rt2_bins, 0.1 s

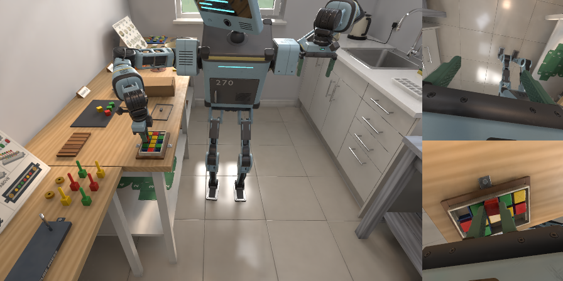R 504 -388 56, -22 -3 -98, -97 -6 22, 24. L 332 320 299, 0 0 -100, 0 -100 0, 110. Base. Camera 1331 -51 675, -80 -5 -60, -6 100 1

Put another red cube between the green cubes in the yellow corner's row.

0 128 128 127 128 128 128 203 128 128 128 128 128 128 0 128 128 128
